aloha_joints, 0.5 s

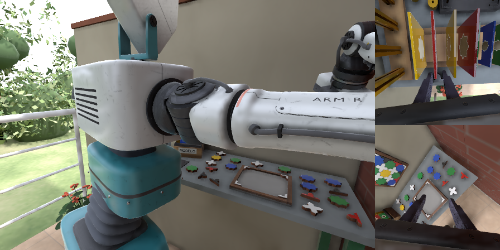R joints 118 87 -91 116 -78 85 -107, 432 -362 252, 41 23 -88, -56 -70 -45, 70. L joints 101 92 -113 65 95 -79 -94, 315 703 22, 0 0 -100, -92 -38 0, 28. Torso joints 379. Base. Camera -179 -454 390, 67 71 -22, 73 -69 2
[1.765, 1.599, -1.979, 1.137, 1.657, -1.373, -1.646, 0.22, 2.052, 1.518, -1.593, 2.024, -1.353, 1.476, -1.874, 0.54, 0.379, 0.000, 0.000, 0.000]

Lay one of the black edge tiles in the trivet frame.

[1.752, 1.596, -1.988, 1.135, 1.668, -1.351, -1.648, 0.00, 2.052, 1.518, -1.593, 2.024, -1.353, 1.476, -1.874, 0.54, 0.379, 0.000, 0.000, 0.000]
